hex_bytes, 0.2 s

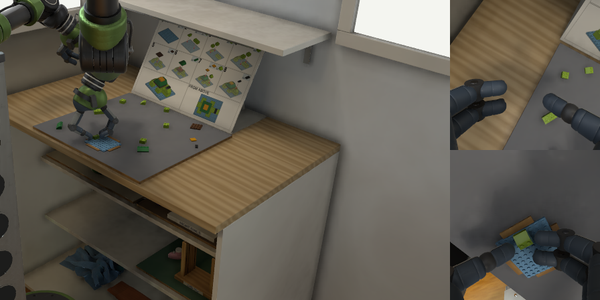R -294 762 1481, 15 98 -9, 89 -10 45, 19, tips 0 -19 129, 12 19 131, -12 15 130. L -374 636 1729, 12 87 49, 97 0 -23, 38, tips 0 28 129, 12 -27 130, -12 -27 130. Base. Camera 779, 4 46 89, 100 -8 0

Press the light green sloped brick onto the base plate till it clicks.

81E84A7857FC823775D1C8007FE80D80080080080080580D800800800800800800B2F800800800800800800800800800800800800
